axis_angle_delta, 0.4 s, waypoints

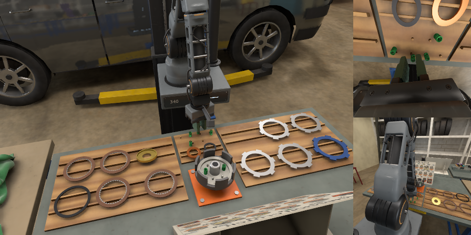R 325 34 47, 1 0 -100, 35 -94 0, 20. Base. Camera 1009 -102 673, -77 5 -64, 11 99 -5

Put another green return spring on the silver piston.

position: 0.1 -0.1 -1.9; rotation: 0.21 0.29 0.93 0.1
